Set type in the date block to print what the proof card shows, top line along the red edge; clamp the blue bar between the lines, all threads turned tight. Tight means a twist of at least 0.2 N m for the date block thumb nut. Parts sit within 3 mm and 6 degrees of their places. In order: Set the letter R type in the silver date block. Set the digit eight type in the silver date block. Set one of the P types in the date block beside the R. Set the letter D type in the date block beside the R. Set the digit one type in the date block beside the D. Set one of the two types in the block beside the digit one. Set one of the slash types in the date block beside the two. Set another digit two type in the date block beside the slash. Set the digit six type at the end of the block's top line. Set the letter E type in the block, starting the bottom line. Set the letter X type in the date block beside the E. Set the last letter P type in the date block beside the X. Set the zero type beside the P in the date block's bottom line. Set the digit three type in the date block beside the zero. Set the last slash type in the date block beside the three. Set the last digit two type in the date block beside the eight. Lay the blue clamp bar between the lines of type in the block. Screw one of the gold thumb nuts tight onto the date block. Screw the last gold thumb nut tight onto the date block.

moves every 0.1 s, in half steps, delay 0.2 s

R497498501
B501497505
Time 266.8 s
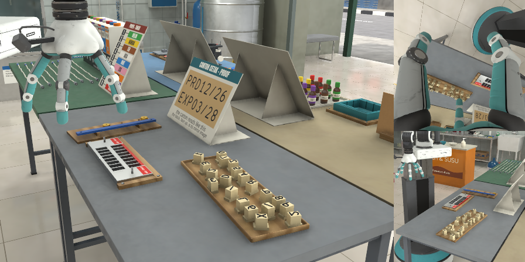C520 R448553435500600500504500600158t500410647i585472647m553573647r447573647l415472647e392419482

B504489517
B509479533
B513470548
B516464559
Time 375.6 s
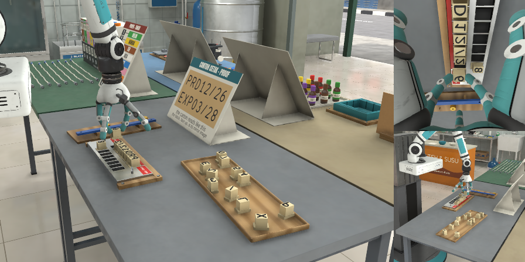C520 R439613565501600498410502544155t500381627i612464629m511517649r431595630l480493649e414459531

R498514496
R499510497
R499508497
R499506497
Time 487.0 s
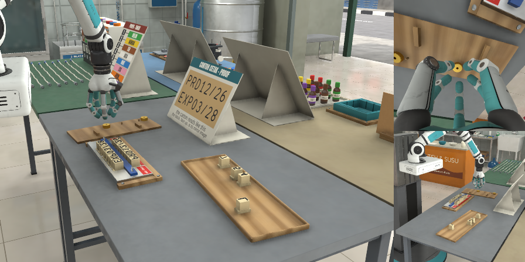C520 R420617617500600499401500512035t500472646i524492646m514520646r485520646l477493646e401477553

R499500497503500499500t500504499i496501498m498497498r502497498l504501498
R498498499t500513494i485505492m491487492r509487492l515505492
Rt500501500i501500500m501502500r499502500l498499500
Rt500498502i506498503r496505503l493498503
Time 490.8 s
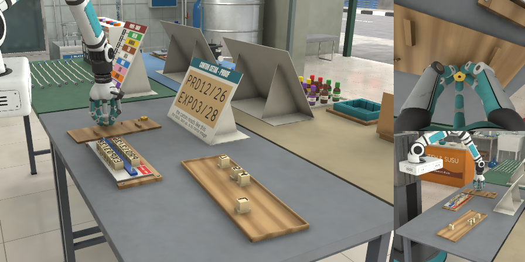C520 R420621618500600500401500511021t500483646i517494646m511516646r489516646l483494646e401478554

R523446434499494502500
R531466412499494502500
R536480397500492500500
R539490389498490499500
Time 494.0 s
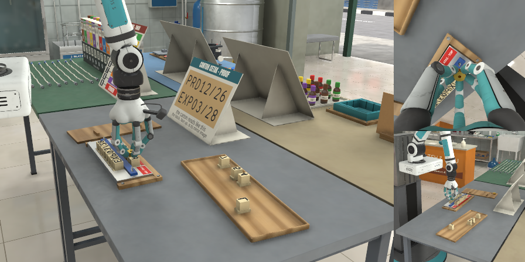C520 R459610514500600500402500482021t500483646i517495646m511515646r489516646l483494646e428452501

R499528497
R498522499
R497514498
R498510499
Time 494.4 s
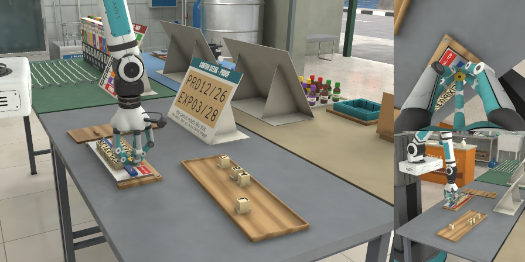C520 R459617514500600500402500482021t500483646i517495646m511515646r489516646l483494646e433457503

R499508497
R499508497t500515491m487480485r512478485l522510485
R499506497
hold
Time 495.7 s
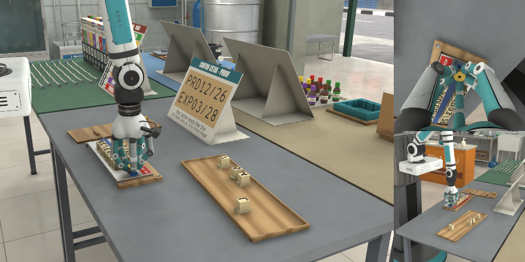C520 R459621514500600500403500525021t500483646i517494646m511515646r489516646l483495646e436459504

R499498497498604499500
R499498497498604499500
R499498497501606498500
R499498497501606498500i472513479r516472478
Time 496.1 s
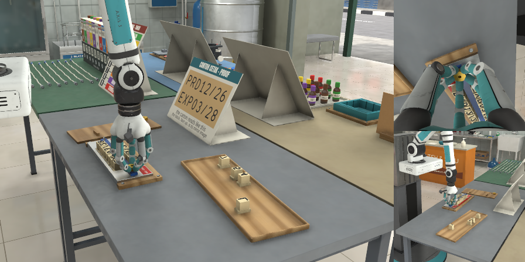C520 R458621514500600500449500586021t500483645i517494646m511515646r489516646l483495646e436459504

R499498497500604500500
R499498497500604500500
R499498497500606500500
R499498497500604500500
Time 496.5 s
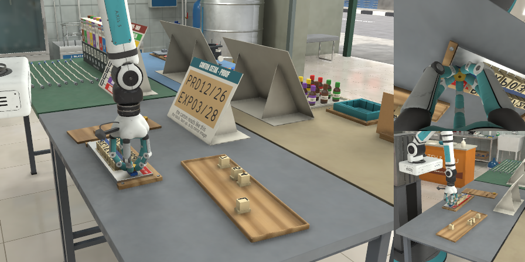C520 R458621514500600500525500597021t500483645i517494646m511515646r489516646l483495646e436459504

R499498497500604500500
R501498498500606500500
R501498498500606500500
R501498498500604500500
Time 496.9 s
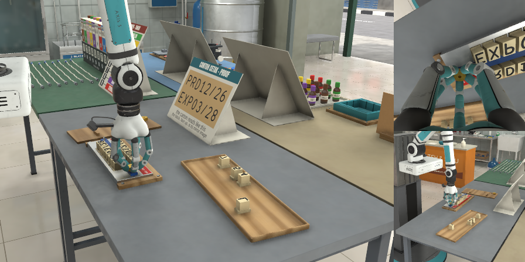C520 R458621514500600500587500550021t500483646i517494646m511515646r489516646l483495646e436459504

R501498498501604498500
R499498497501604498500
R499498497500604500500
R501498498500604500500i472514479r516472478l528512479
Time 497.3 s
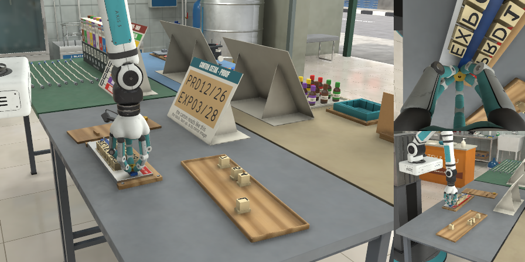C520 R458621514500600500596500473021t500483646i517494646m511515646r489516646l483495646e436459505

R501498498500604500500
R499498497500606500500
R499498497500606500500
R499498497500604500500
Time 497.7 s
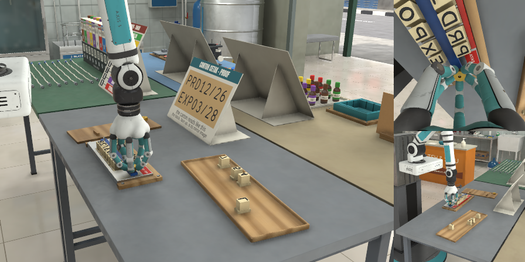C520 R458621515500600500549500413021t500483646i517496646m511515646r489516646l483494646e436459505

R501498496500604500500
R499498497500604500500
R499498497501604498500i471510479m482474478l529513478
R499498497501606498500
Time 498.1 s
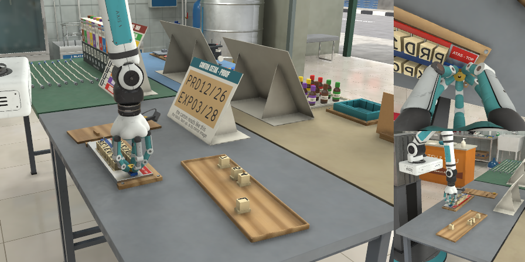C520 R458621515500600500472500404021t500483646i518497646m511515646r489516646l483494646e436459505

R499498497500586500500
R499498497500542500500
R499498497500510500500
hold
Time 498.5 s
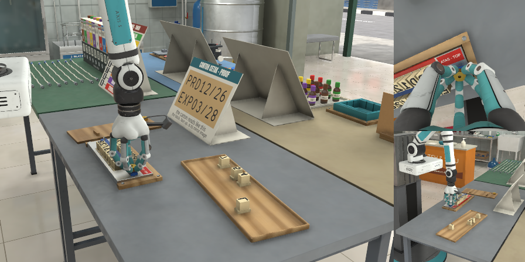C520 R459621514500600500419500442021t500483646i517496646m511515646r489516646l483494646e436459505

R499498497500500500500
hold
Rt500520488i471509479l528513478
Rt500511494i483506490m490484489r510483489l517508489
R499498497500498500500t500501499i498501499m499498499r501498499l502501499
R499498497500494500500t500499500i501501500m500501500r500501500l499500500
R498498499500490500500
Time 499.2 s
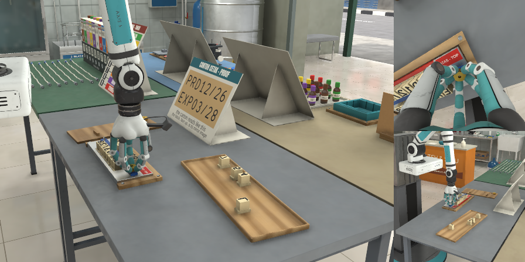C520 R459621514500600500418500443021t500483646i517495646m511516646r488516646l483494646e436459505

R498498499500470500500t500500499i501501500m501500500r500500499
R497494498500434500500t500499499i501500499m501500499r500500499l500500499
R498492496500406500500t500496499i504499499m503502499r498503499l496499499
R498494496500396500500t500492500i506497499m504504499r497505500l494499499
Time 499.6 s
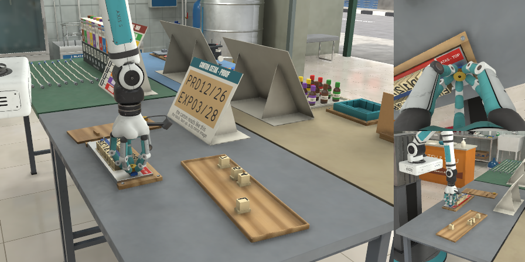C520 R459621515500600500430500429026t500481646i520496647m512518647r487517647l481493647e435459505

R498496496502396501500i505497500l493499500
R498496499502396501500t500496501i503497501m502502501r499502501l496499501
R498498499501396498500
R498498499501396498500
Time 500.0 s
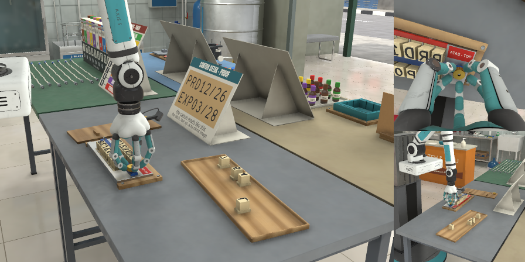C520 R458620514500600500499500400037t500474646i524493646m515521646r484522646l475492646e435458504

R499498497500396500500
R499498497500396500500
R499498497500396500500
R499498497500396500500
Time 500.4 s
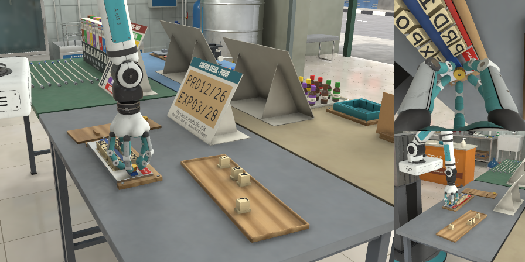C520 R458619514500600500571500429037t500473646i525492647m516521647r485521647l474492646e435458504

R498498499500396500500
R498500499500396500500
R499500497500396500500
R499498497500396500500
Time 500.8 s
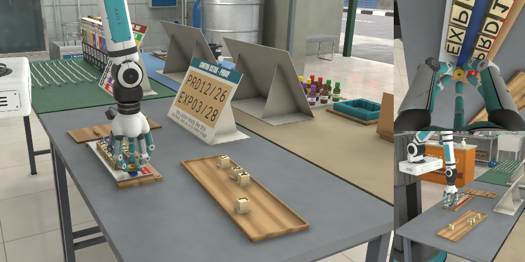C520 R458619514500600500600500500037t500473646i525492647m516521647r485521647l474492646e435458504

R498498499500396500500
R498498499500396500500
R499498497500396500500
R499498497500396500500
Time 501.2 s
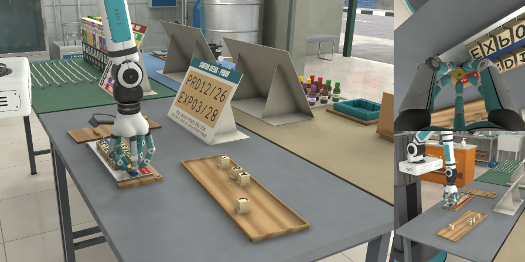C520 R458619514500600500571500571037t500473646i525492647m516521647r485521647l474492646e435458504

R499498497500396500500
R498500499500396500500
R498500499500396500500
R499498497500396500500
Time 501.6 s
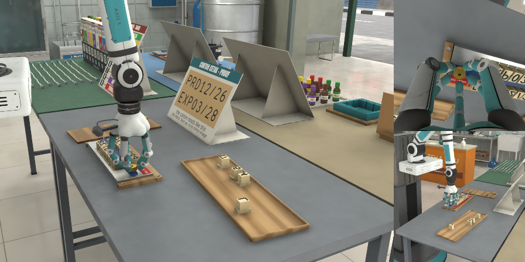C520 R458619514500600500490500599037t500473646i525492647m516521647r485521647l474492646e435458504

R499498497500396500500
R499498497500396500500
R498498499500396500500
R498498499501396498500
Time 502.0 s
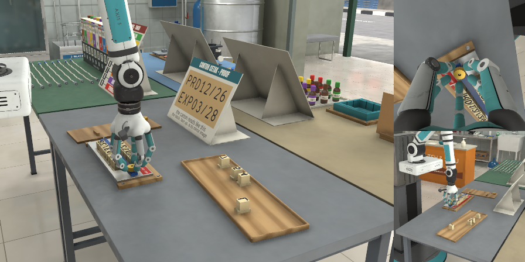C520 R458619514500600500429500570037t500473646i525492647m516521647r485521647l474492646e435458504

R499498497501396498500
R499498497500402500500
R498500499500440500500
R497500498500480500500
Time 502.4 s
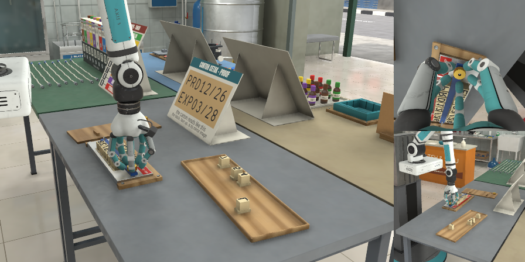C520 R458619514500600500400500499037t500473646i525492647m516521647r485521647l474492646e435458504

hold
R499498497
Rt500501500i498500500m499498500r501498500l501500500
R499502497t500504500i495501500m497496500r503496500l504501500
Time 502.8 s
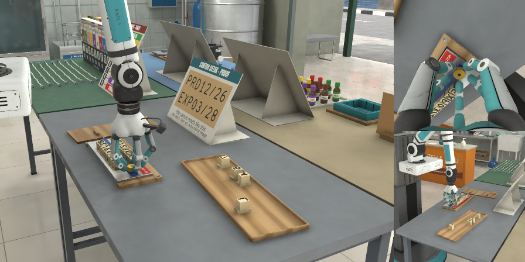C520 R458619514500600500402500482037t500473646i525492647m516521647r485521647l474492646e435458504

R499506497500504500500m497496500r503496500
R498504499500510500500t500504500i495502500m496495500r503496500l505502500
R498500499500522500500t500504500i495502500m496495500r503495500l505502500
R499498497500554500500t500504501i495502500m496495500r503495500l505502500
R499498497501586498500t500504501i499501500m499499500r501499500l505502500
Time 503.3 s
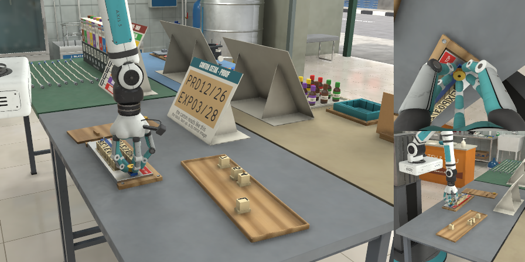C520 R458620514500600500401500488027t500478646i520493647m512517647r488517647l478493647e435459505

R500500500501600498500t500502499i496502498m497496497r503496497l503501498
R498500499500602500500t500511493i483506490m488485489r511484489l516504490
R499500497500602500500t500519487i471510480m480475478r517474479l527508481
R499498497500602500500t500524484i467511474m477471473r520470474l532509476
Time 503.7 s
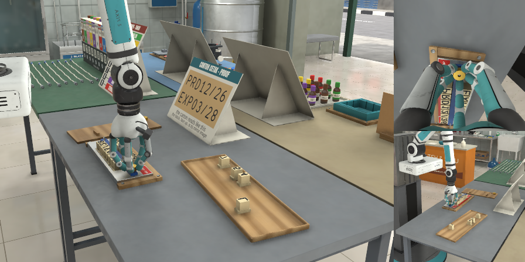C520 R458620514500600500413500549024t500480647i519494647m512515647r489517647l481495647e435459505

R499498497500602500500m478472474
R501498498501602498500i468510476
R501496498501602498500t500522485l531510477
R499496497500602500500
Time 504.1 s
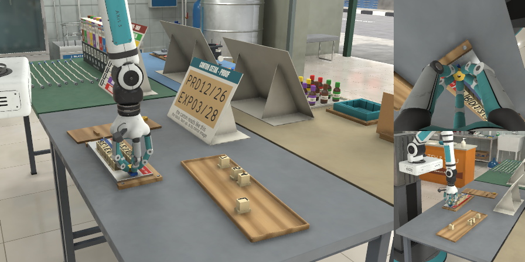C520 R458621514500600500471500596020t500481646i517495646m511514646r490515646l482494646e436459505

R499496497500602500500
R499496497500602500500
R499496497500602500500
R499496497500602500500
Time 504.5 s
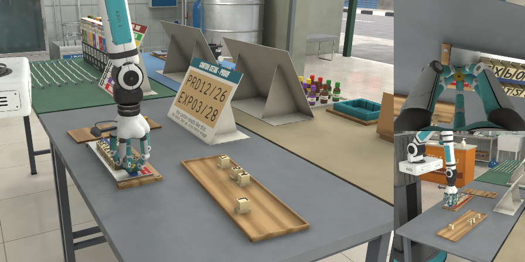C520 R458621515500600500546500589020t500481645i517495646m510514646r490515646l482494646e436459505

R499496497500602500500i468509476r518471475l530512477
R499496497500602500500
R499496497500602500500
R499496497500602500500
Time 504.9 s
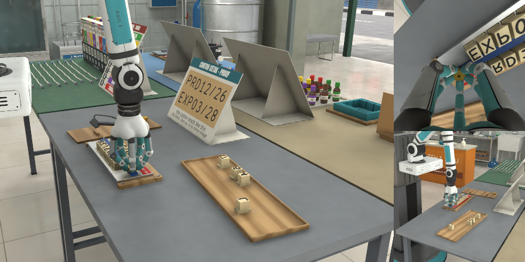C520 R458621515500600500595500531020t500481645i517495646m510514646r490515646l482494646e436459505

R498496496500602500500
R498496496500602500500
R498496496500604500500
R498496496500604500500
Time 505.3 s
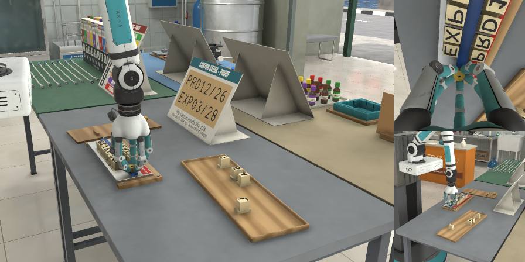C520 R458621514500600500590500456020t500481645i517495646m511514646r490515646l482494646e436459505

R498496496500602500500
R498496499500602500500
R498496499500602500500
R498496499501602498500
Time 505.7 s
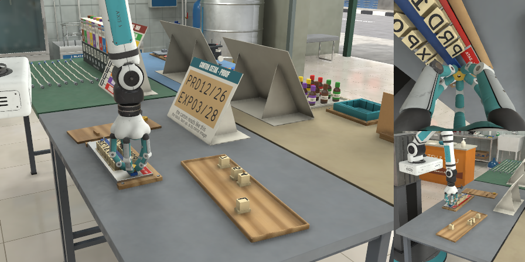C520 R458621514500600500533500406020t500481645i517495646m511514646r490515646l482494646e436459505

R498496499501602498500i468508476m479473475r517470475
R498496499500602500500
R498496499500602500500
R498496499500592500500
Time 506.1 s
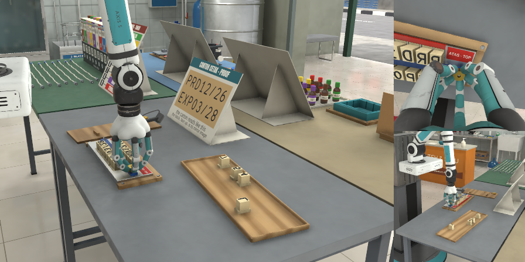C520 R458621514500600500458500409020t500481645i517495646m511514646r490515646l482495646e436459505

R498496499500556500500
hold
hold
Rt500522486i470509478m479475477r517472477l530510478
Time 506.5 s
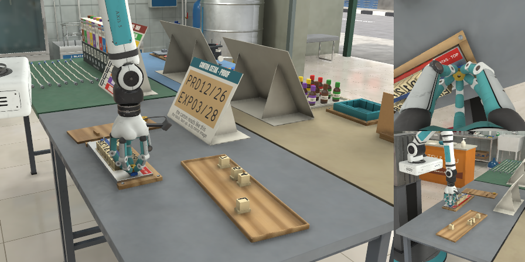C520 R458621514500600500418500443020t500481645i517494646m511513646r490515646l482495646e436459505

R500496500501498498500t500511494i484505491m489487491r508485491l515505491
R500496500501496498500t500499500i499500500m500499500r501500500l501500500
R498496499500492500500i500499500m501500500r500501500l499500500
R500496500500480500500t500499500i500499500
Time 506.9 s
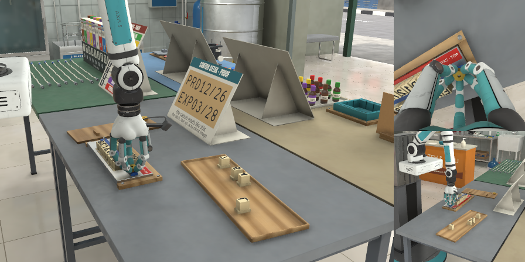C520 R458621514500600500419500442023t500480646i518494647m512515647r489516647l481494646e436459505

R500496500500448500500i500500499m500500499r500500499l500501499
R498494499500414500500t500499499i500499499m500500499r499500499l499500499
R499494497500398500500t500495500i504498499m503503499r497504499l495499500
R499494497500396500500i506497499m504506498r495505499l494498500
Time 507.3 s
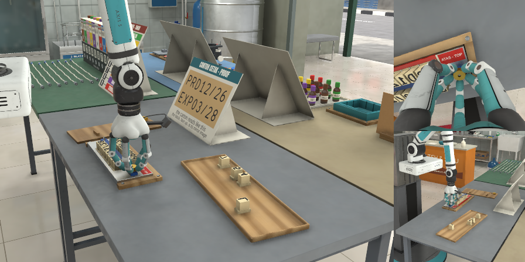C520 R458620514500600500446500416026t500479646i520494647m513517647r488517647l480494646e435459505

R498496499502396501500t500496501i506498500m504506499r497504500l495498501
R498498499502396501500m502504501
R499500497500396500500i501500501m500501501
R499498497500396500500
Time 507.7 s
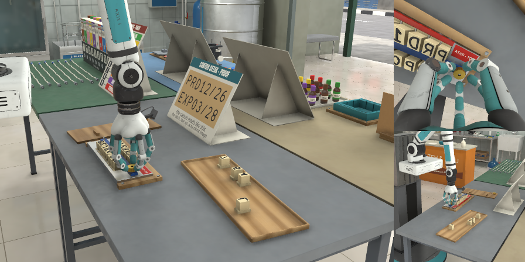C520 R458620515500600500531500405037t500474646i525491646m516522646r485522646l475492646e435458504

R498498499500396500500
R499498497500396500500
R498498496500396500500
R499498497500396500500
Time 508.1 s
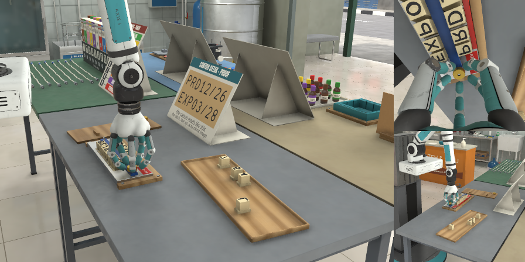C520 R458620514500600500584500446037t500474646i525491647m516521647r485522646l475492646e435458504

R498500499500396500500
R498500499502396501500
R498498499502396501500
R499498497500396500500
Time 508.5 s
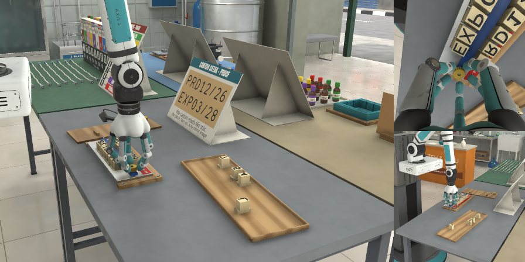C520 R458620514500600500595500531037t500474646i525491647m516521647r485522646l475492646e435458504

R499498497500396500500
R498498499500396500500
R499498497500396500500
R499498497500394500500
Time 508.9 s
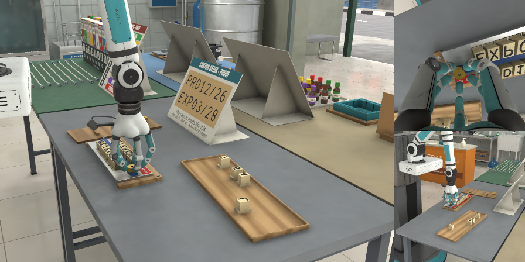C520 R458620514500600500554500584037t500474646i525491647m516521647r485522646l475492646e435458504

R499498497500396500500
R498500499501396498500
R498500499501396498500
R498498499500396500500
